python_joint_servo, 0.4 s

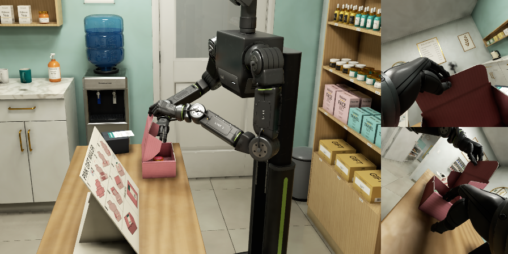R joints -24 49 -6 99 120 -51 -100, 324 -244 62, 19 45 -87, 33 81 49, 66, tips 12 0 104, 20 78 105, 5 80 105, -8 34 55, -18 33 50. L joints -2 11 -48 121 -36 -28 56, 409 -99 245, 56 -59 -58, -64 13 -76, 0, tips 15 -34 103, 23 -46 106, 5 -43 105, -8 -34 48, -18 -34 44. Torso joints 888. Base. Camera 802 1561 768, -30 -90 -32, -95 31 1
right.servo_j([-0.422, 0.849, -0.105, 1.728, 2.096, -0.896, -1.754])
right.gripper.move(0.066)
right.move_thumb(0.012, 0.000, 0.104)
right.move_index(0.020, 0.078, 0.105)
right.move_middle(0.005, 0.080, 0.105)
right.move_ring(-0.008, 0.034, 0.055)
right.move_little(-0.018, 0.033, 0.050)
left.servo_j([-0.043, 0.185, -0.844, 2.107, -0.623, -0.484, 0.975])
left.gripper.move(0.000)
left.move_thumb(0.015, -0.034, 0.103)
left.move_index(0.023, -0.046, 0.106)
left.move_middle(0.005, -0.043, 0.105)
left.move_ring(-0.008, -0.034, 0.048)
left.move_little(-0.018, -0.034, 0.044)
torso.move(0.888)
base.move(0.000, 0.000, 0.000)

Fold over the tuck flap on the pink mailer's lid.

right.servo_j([-0.399, 0.858, -0.140, 1.720, 2.057, -0.876, -1.723])
right.gripper.move(0.051)
right.move_index(0.021, 0.076, 0.106)
right.move_middle(0.005, 0.060, 0.105)
right.move_little(-0.017, 0.033, 0.050)
left.servo_j([-0.338, -0.100, -0.528, 1.880, -0.995, 0.180, 0.979])
left.move_thumb(0.015, -0.051, 0.096)
left.move_index(0.017, -0.035, 0.101)
left.move_middle(0.004, -0.033, 0.100)
left.move_ring(-0.008, -0.035, 0.047)
left.move_little(-0.018, -0.035, 0.043)
torso.move(0.886)
